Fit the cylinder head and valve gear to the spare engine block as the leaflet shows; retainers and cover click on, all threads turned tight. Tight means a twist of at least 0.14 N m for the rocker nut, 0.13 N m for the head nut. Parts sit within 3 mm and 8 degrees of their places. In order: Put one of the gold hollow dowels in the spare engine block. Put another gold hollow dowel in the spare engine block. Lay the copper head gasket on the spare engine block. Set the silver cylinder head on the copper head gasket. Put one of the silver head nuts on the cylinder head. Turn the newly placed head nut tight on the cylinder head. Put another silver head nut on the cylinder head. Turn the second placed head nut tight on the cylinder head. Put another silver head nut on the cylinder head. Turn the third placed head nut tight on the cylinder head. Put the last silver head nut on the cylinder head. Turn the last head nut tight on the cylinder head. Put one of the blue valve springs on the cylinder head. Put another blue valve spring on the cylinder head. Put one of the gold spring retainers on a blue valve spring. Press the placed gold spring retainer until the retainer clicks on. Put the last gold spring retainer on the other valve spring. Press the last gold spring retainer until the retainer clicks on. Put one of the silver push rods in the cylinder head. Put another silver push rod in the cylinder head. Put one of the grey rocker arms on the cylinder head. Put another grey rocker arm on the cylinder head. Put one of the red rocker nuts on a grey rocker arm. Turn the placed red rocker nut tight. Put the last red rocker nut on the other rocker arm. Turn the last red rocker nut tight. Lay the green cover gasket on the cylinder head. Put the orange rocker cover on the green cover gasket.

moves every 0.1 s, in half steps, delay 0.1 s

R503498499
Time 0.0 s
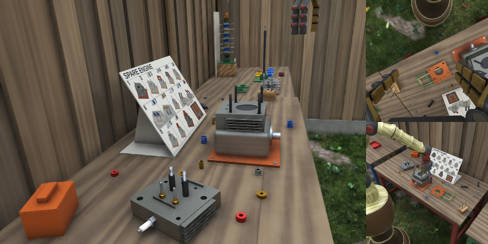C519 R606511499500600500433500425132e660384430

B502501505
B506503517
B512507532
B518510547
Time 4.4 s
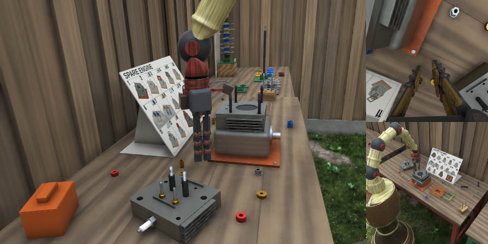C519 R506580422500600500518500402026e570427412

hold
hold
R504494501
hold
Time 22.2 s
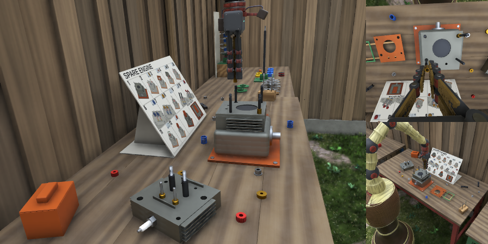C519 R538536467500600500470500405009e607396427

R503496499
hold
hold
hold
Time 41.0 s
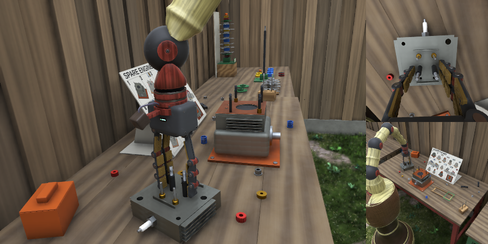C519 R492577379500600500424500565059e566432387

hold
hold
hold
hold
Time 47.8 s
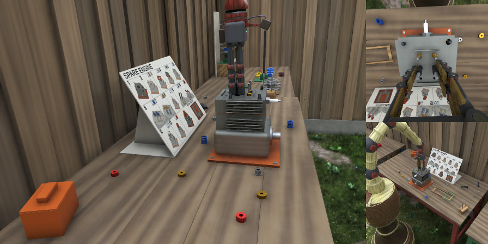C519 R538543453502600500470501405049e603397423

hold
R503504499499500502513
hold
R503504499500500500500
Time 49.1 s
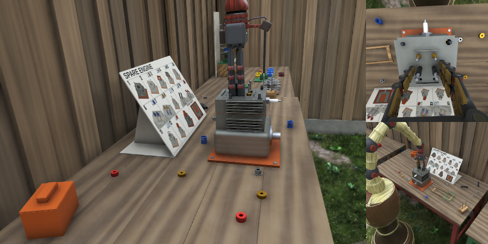C519 R538543453502600500470501405062e602398423

hold
R504486501
R504470501
R502444501
R503420499
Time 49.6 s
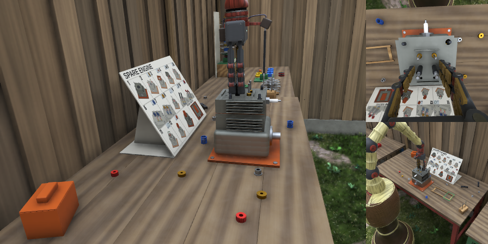C519 R538541453502600500470501405062e604396422

R501398498500498500500
R502392490500494500468
R507420451498486499500
R513460411498478499500
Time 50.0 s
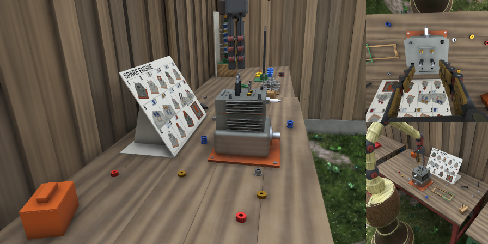C519 R538521452501600500472501404062e614388417

R514502390500476500500
R515530388498476499500
R515558401498476499500
R512576415497478501500
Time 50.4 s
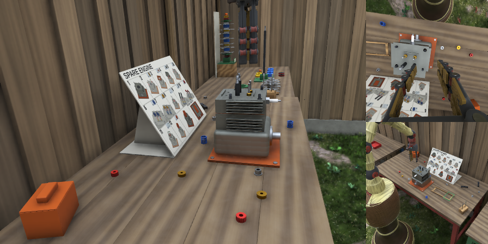C519 R541520431501600501488501401050e619385408

R511594434497478501500
R510606450497476501500
R509614465497476501500
R508616473497478501500
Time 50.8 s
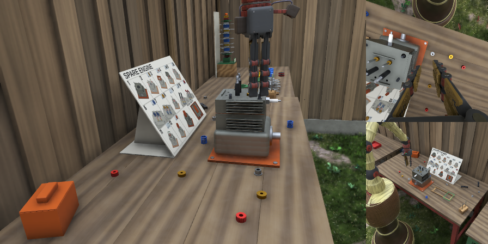C519 R542539416501600501505501400030e610391405

R507618481497478501500
R507616488499476502500
R505606493499478504500
R506590496499482504500
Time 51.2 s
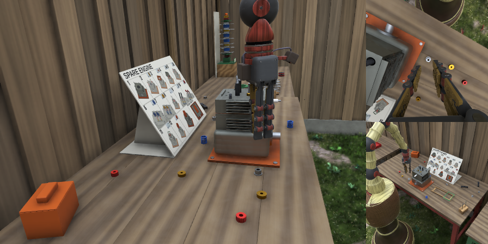C519 R543564411502600500522500402030e594404405

R504566499499488502500
R504542501499492502500
R504524501
R504512501
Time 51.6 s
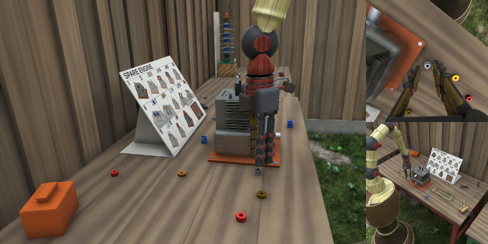C519 R543581411501600500532500405030e584416406

R502504501
hold
hold
hold
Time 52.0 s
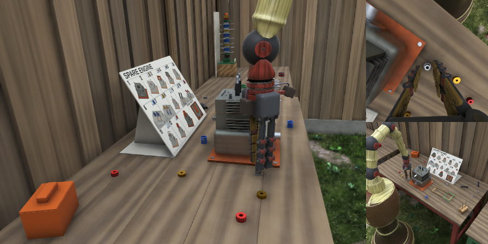C519 R543582411500600500532500405030e584416406

R500508500500494500500
R498518499500490500500
R501522498500490500500
R502518501500494500500
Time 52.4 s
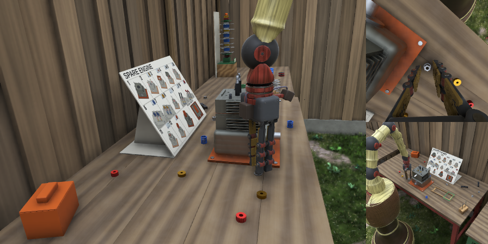C519 R542585410500600500537500407030e582418406

R504510501
hold
hold
R502496501499500502478
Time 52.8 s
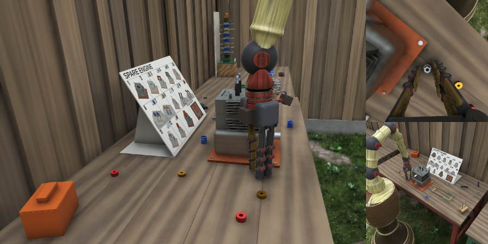C519 R542587410501600500538500408030e580421406

R502498501
hold
hold
hold
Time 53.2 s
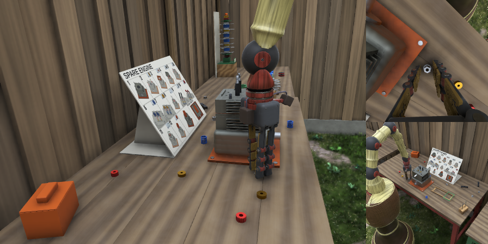C519 R542588410500600500538500408030e581421406

hold
hold
hold
hold
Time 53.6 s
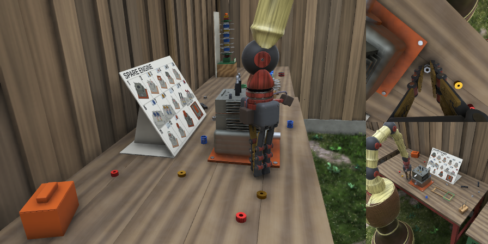C519 R542587410500600500538500408016e581421406

hold
hold
hold
R502484501
R502466501
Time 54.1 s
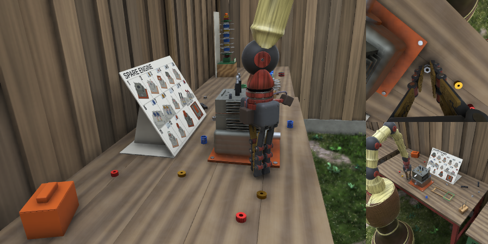C519 R542587410500600500538500408015e581420406

R502438501
R504412501500494500500
R502388505500464500500
R503376510501430498500
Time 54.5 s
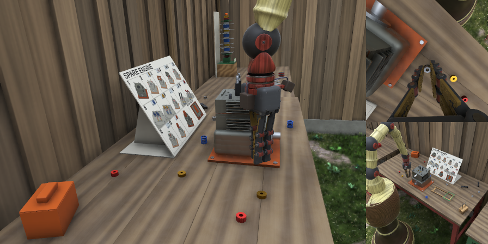C519 R543576410499600500540500408015e588411405

R506374519501414498500
R510378531499408497500
R515386552499406497500
R519400571501406498500
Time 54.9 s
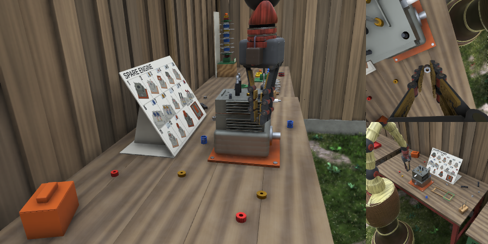C519 R544550414499600500584500446015e605395405

R525426584500412500500
R526454586500422500500
R518490562501442498500
R509516533503462499500
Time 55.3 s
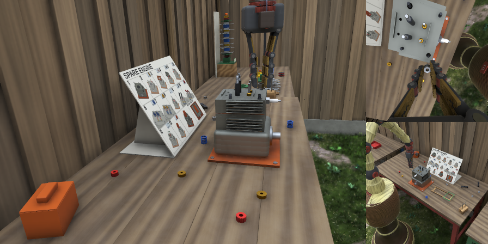C519 R548534430499600499600501507015e617388410

R504524512503480499500
R503514503
hold
hold
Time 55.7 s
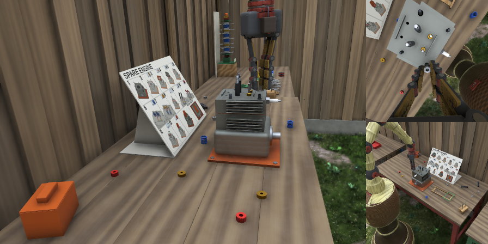C519 R549538435501600500597499524015e615390412

hold
R501498503
hold
hold
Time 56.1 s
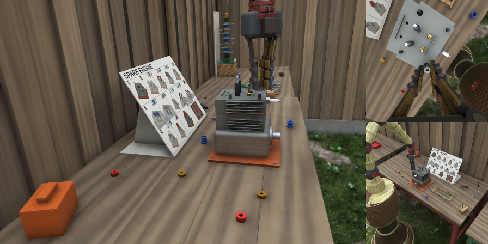C519 R549538435500600500597500524015e614390412

hold
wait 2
R502498501
R500500500
R500504500
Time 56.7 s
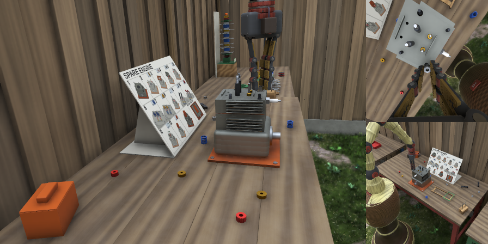C519 R549538435500600500597500524015e614390412

R502508501
R502510501
R502512501
R504512501
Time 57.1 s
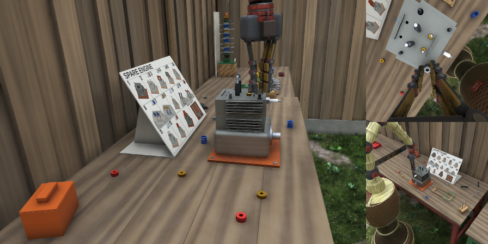C519 R549540435500600500597500524015e613391413

R504510501
R504504501
hold
R504500501
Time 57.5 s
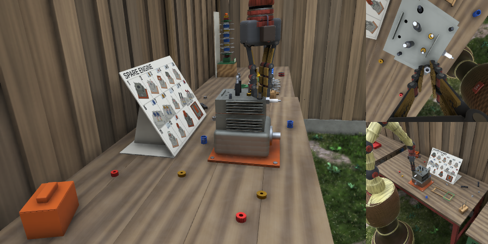C519 R549542435500600500597500524015e611392413

hold
R504500501500508500500
R504500501500546500500
R504498501500588500500
R504498501500610500500
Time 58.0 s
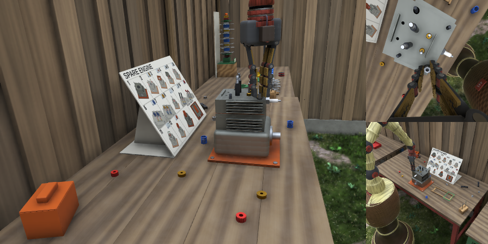C519 R549542435500600500599500511015e611392413

R504498501502614501500
R504498501502612501500
R504498501500612500500
R504498501499612502500
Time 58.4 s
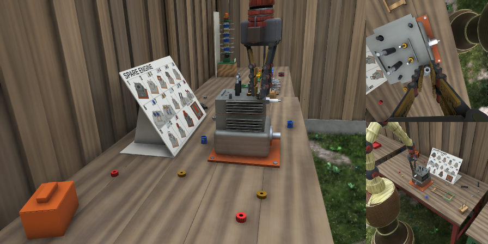C519 R549542435500600500568500427015e612392413

R504498501500612500500
R502498501500614500500
R502498501500614500500
R502498501500612500500
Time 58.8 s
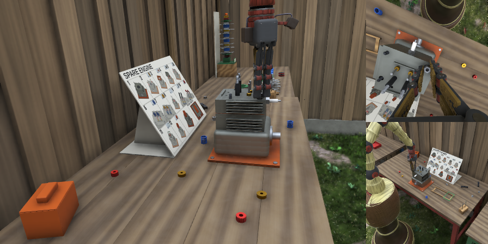C519 R549542435500600500490500400015e612392413

R502498501500612500500
R502498501502612501500
R502498501502612501500
R502498501500612500500
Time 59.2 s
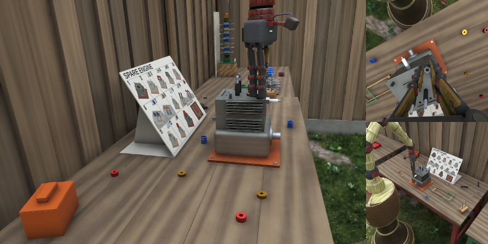C519 R549542435500600500420500441015e612392413

R502498501499612502500
R502498501500614500500
R502498501500614500500
R501498503502612501500
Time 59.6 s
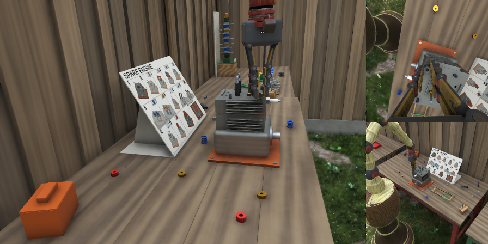C519 R549542434500600500401500510015e612392413

R501498503502612501500
R501498503502612501500
R501498503500612500500
R501498503500612500500
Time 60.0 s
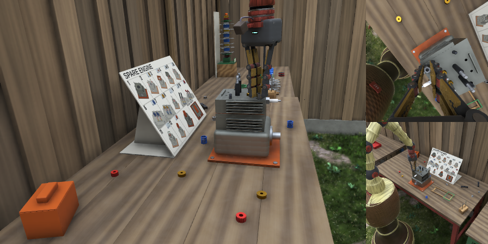C519 R549543434500600500441500581015e612392413

R501498503502606501510
R501498503502566501506
R501498503500524500500
hold
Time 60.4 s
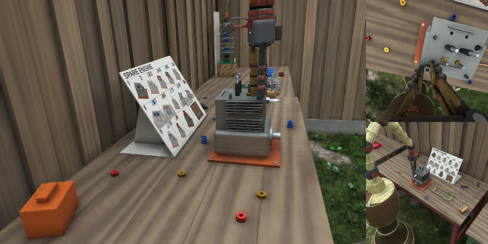C519 R549543434500600500507500600015e611392413

Re490496503
hold
R504498499502492501500
R506498500500454500500
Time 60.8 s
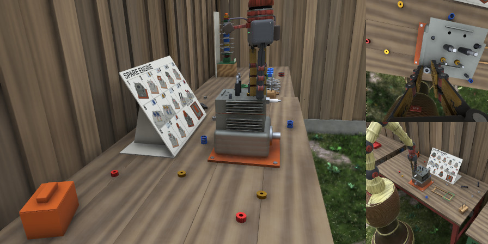C519 R548543435500600500508500600021e611392413

R504496499500414500500
R502496501500394500500
R504498501500390500500
R504498501498390499500
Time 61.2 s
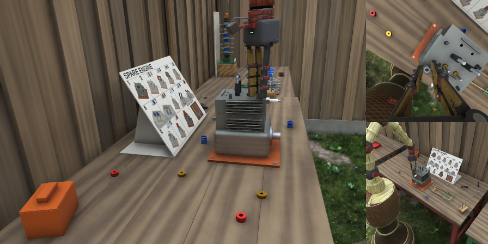C519 R549543435500600500457500590021e611392413

R504496501498390499500
R502496501500390500500
R502496501499390502500
R504498501500390500500
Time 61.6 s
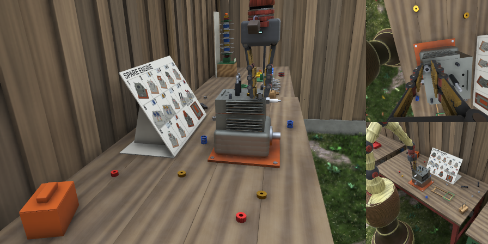C519 R549543435500600500402500520021e611392413

R504496501500390500500
R502496501498390499500
R502496501498390499500
R501498503500390500500
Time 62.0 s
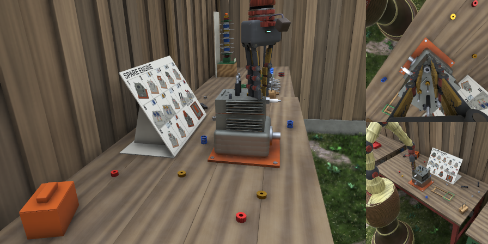C519 R549542435500600500413500450021e611392413

R504498501500390500500
R504496501500390500500
R504496501499390502500
R502496501499390502500
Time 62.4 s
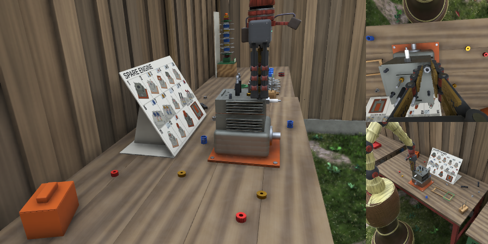C519 R549542435500600500488500401021e612392413

R502496501500390500500
R501496503500390500500
R501498503500390500500
R502498501500390500500
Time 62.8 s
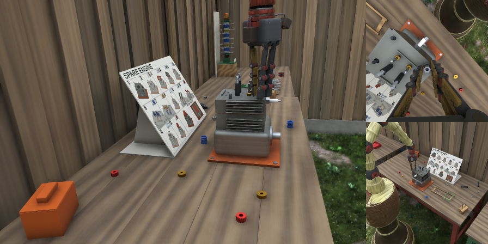C519 R549542435500600500556500417021e612392413

R503496499500390500500
R502496501500390500500
R502496501500390500500
R502496501500390500500
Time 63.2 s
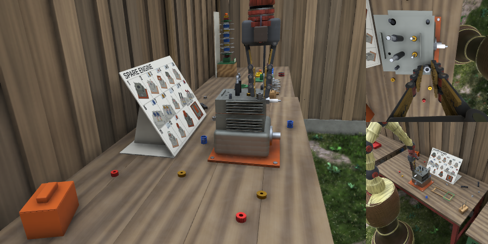C519 R549542435500600500600500495021e612392413

R502496501500390500500
R502498501500390500500
R504498501498396499487
R504496501498434499500
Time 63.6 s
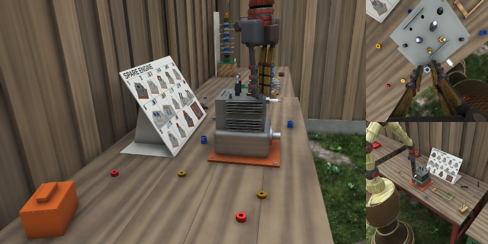C519 R549542435500600501578500562021e612392413

R502496501
hold
hold
hold
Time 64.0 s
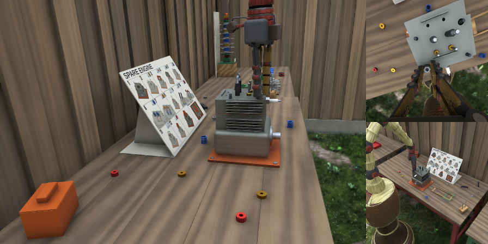C519 R549542435500600500557500582016e611392413

hold
hold
hold
hold
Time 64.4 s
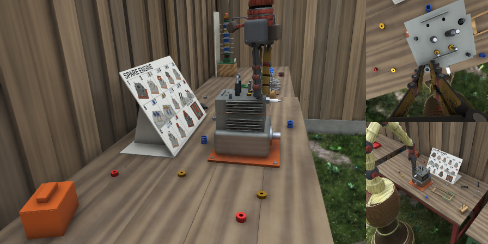C519 R549542435500600500557500582015e611392413

R504498501500546500500
R504498501502590501500
R504498501502608501500
R504498501500610500500
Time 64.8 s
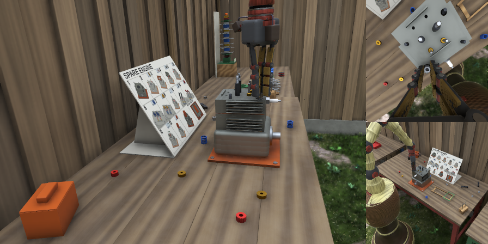C519 R549542435500600500586500551015e612392413

R504498501500610500500
R504498501500610500500
R504498501500610500500
R504498501500610500500
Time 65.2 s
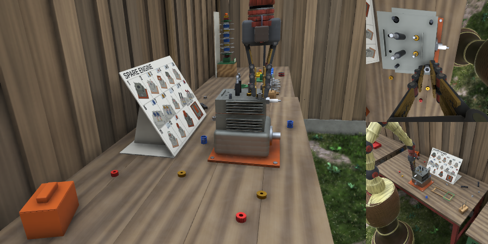C519 R549542435500600500596500471015e612392413

R504498501500610500500
R502498501500610500500
R502498501500610500500
R502498501500610500500
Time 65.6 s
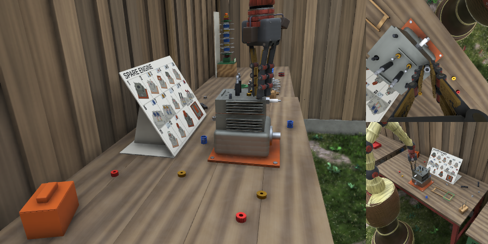C519 R549542435500600500535500406015e612392413

R502498501502610501500
R502498501502610501500
R502498501500610500500
R502498501500612500500
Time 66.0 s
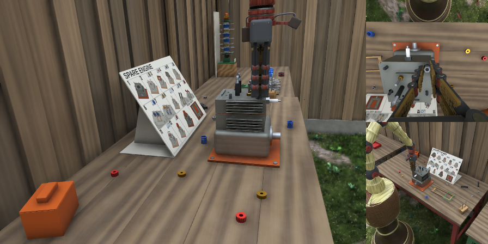C519 R549542435500600500455500411015e612392413

R502498501500612500500
R502498501502610501500
R502498501502610501500
R502498501500610500500
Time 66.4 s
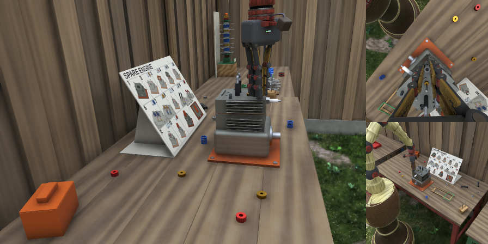C519 R549542435500600500404500473015e612392413

R501498503499610502500
R501498503501610503500
R501498503502610501500
R501498503500610500500
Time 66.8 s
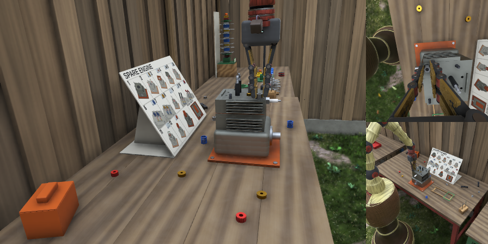C519 R549542434500600500410500543015e612392413

R501498503500610500500
R501498503502610501500
R501498503502610501500
R501498503502602501510
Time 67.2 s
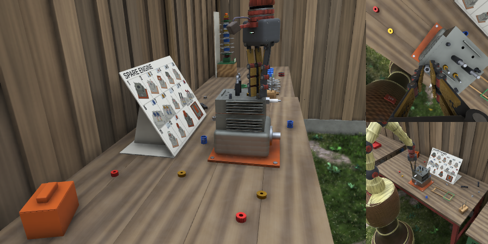C519 R549542435500600500480500598015e612392413

R501496503500564500506
R503496503500524500500
hold
hold
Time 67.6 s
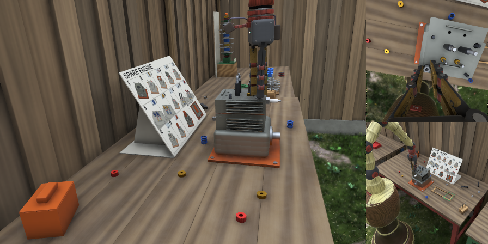C519 R549542435500600500509500600022e612392413

R503498499
R503498499500492500500
R502498501500454500500
R502496501500414500500
